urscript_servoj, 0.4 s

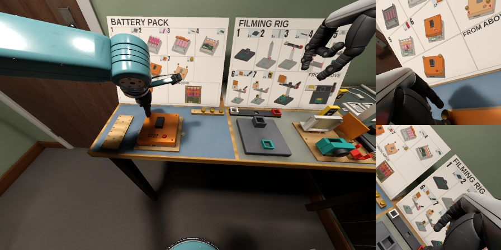R joints 136 75 -69 121 92 -100 46, 478 -330 217, 0 -1 -100, 100 0 0, 16, tips 15 25 125, 15 69 126, 6 43 74. L joints 137 19 -110 106 76 -84 110, 589 77 52, 0 -1 -100, -92 -39 0, 10, tips 11 -30 124, 15 -66 126, 7 -44 74. Torso joints 97. Base. Head -9 49. Camera 249 -11 342, 65 -10 -75, -15 -99 0
servoj([2.3690, 1.3021, -1.2000, 2.1187, 1.6108, -1.7493, 0.8070]) # right
rq_move(211) # right
set_thumb([0.015, 0.025, 0.125]) # right
set_index([0.015, 0.069, 0.126]) # right
set_middle([0.006, 0.043, 0.074]) # right
servoj([2.3984, 0.3277, -1.9236, 1.8536, 1.3279, -1.4601, 1.9167]) # left
rq_move(228) # left
set_thumb([0.011, -0.030, 0.124]) # left
set_index([0.015, -0.066, 0.126]) # left
set_middle([0.007, -0.044, 0.074]) # left
set_torso([0.097])
set_base([0.000, 0.000, 0.0000])
set_head([-0.1556, 0.8492])

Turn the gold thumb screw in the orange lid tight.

servoj([2.3681, 1.3039, -1.2001, 2.1187, 1.6109, -1.7475, 0.8060]) # right
set_thumb([0.015, 0.024, 0.125]) # right
set_middle([0.006, 0.044, 0.074]) # right
servoj([2.3521, 0.0238, -1.9722, 1.3711, 1.7162, -1.8406, 2.5325]) # left
rq_move(225) # left
set_thumb([0.016, -0.029, 0.125]) # left
set_index([0.015, -0.066, 0.125]) # left
set_middle([0.007, -0.044, 0.075]) # left
set_base([0.000, 0.000, -0.0003])
set_head([-0.1569, 0.8486])
